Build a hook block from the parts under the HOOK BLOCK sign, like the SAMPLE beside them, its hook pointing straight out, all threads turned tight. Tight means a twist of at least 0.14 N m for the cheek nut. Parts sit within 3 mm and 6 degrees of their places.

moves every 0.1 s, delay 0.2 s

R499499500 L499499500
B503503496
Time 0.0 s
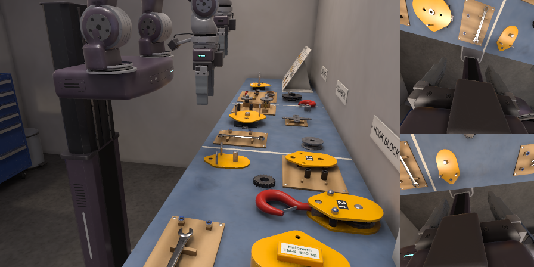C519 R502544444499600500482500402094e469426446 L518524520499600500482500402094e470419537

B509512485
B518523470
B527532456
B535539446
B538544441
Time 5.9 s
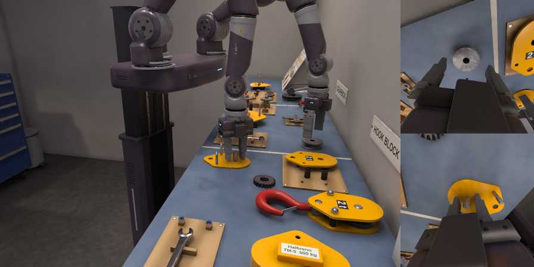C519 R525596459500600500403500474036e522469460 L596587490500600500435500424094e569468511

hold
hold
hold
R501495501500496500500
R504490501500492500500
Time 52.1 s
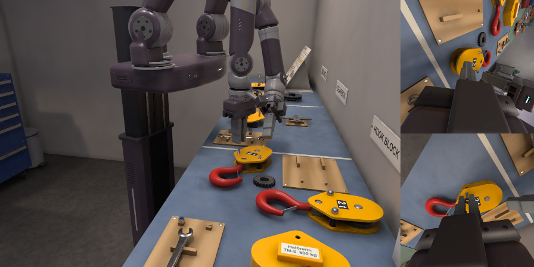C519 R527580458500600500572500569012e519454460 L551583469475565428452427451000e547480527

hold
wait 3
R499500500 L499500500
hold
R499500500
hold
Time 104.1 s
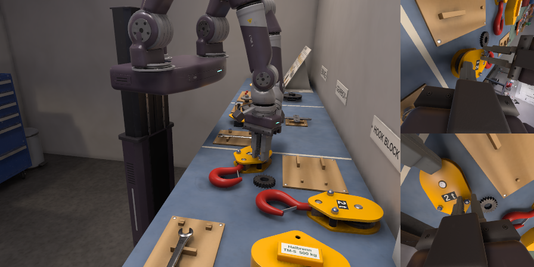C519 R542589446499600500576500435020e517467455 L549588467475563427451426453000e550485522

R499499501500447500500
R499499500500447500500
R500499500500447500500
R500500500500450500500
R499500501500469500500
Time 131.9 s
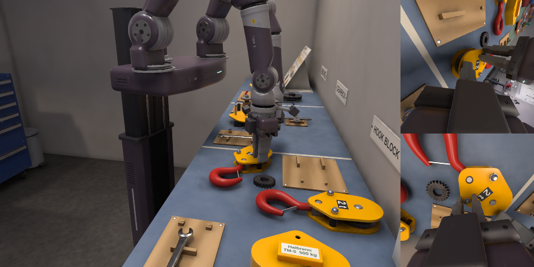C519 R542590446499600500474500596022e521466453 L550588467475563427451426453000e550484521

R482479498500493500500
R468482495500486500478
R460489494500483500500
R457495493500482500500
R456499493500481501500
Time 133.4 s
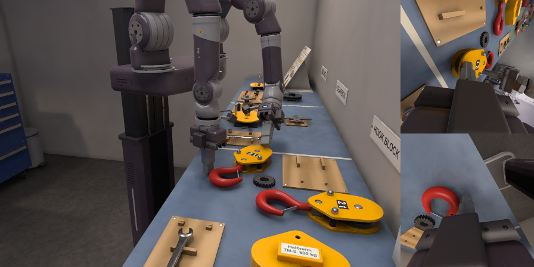C519 R504597439499600500425500567000e496470446 L550588467475564427451427453000e550484522

R500500501
hold
hold
R501499499500499500500
R502499498
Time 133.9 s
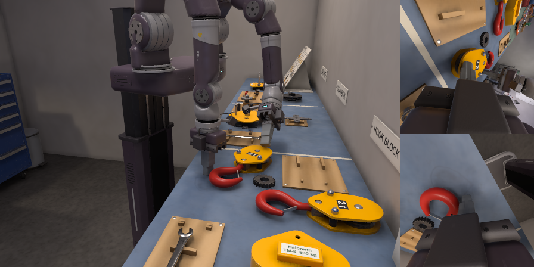C519 R504598439499600499425500567000e496471446 L550588467475564427451427453000e550484522

R503500497500499500500
R503500497500498500500
R503499498
R503499498500499499500
hold
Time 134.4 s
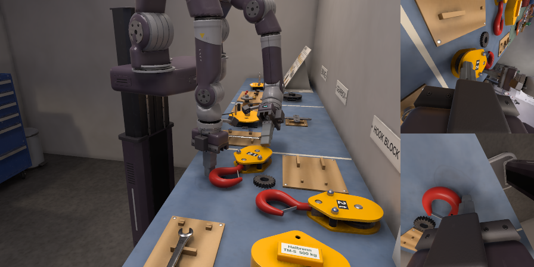C519 R505598438499600500424500565000e497471445 L550588467475564427451427453000e550484522

hold
R501499499500500500500
hold
hold
hold
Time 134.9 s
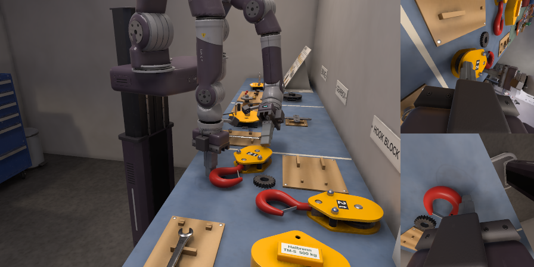C519 R505598438500600500423500564000e499471443 L550588467475564427451427453000e550484522

R502499499
hold
hold
L498503501501501500500
hold
hold
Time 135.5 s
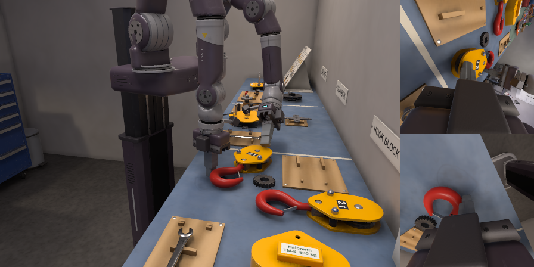C519 R506598437499600500423499564000e499471443 L550588467475564427451427453000e550484522

R499493502 L499495503
R497486503 L500486505503500499500
R496474503 L503473511505500498500
R495464500 L504465517507500497540
R491460490 L505462520508500497540
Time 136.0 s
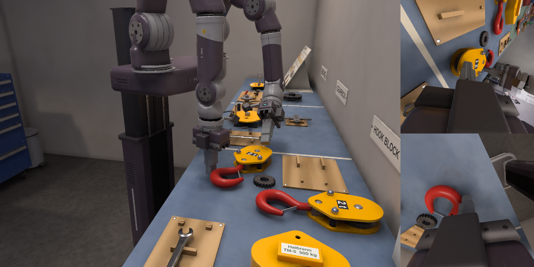C519 R506595438500600500423500564000e498468444 L550586467475565428451428451000e549481522

R486463479500500500540 L505463519508500497540
R481471470500500501540 L504470514507500498519
R479481467500500501540 L503480509505501499500
R483488472500500501516 L501489505
R489493481
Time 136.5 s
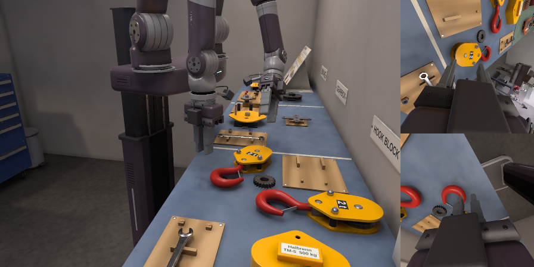C519 R500576430500600500423501564034e494450437 L552567476479575437447438442050e544460530

R494495490
R498497497
hold
hold
hold
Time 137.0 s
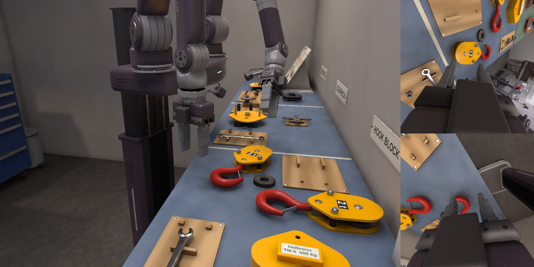C519 R495573421500600500423500564050e490446429 L553565477479577439447439441050e543457531

hold
hold
hold
hold
hold
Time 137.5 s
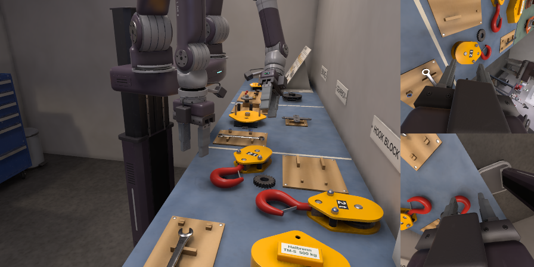C519 R495573421500600500423500564050e490446429 L553565477479577439447439441050e543457531

hold
hold
hold
hold
hold
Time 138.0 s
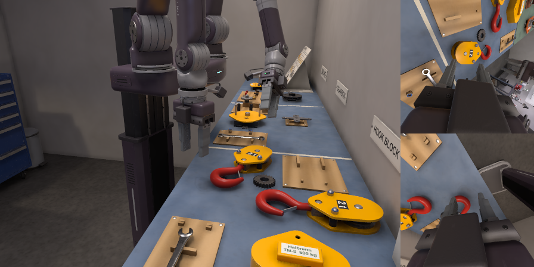C519 R495573421500600500423500564050e490446429 L553565477479577439447439441050e543457531

done
